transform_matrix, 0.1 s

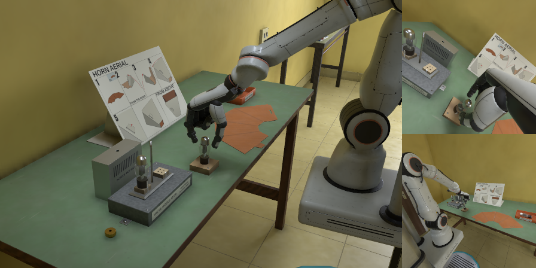R 504 78 101, 0 0 -100, 100 -9 0, 29, tips 22 32 177, 22 101 178, 9 62 105, -14 57 93, -30 55 85. Camera 99 1145 667, 33 -84 -43, -93 -37 2
matrix: 0.090 0.996 -0.001 0.504 0.996 -0.090 0.003 0.078 0.003 -0.001 -1.000 0.101; gripper: 0.029; thumb: 0.022 0.032 0.177; index: 0.022 0.101 0.178; middle: 0.009 0.062 0.105; ring: -0.014 0.057 0.093; little: -0.030 0.055 0.085

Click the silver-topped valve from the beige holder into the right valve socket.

matrix: 0.090 0.996 0.000 0.504 0.996 -0.090 0.002 0.077 0.002 -0.001 -1.000 0.101; gripper: 0.024; thumb: 0.022 0.037 0.177; index: 0.022 0.097 0.178; middle: 0.009 0.062 0.106; ring: -0.014 0.058 0.093; little: -0.030 0.055 0.084
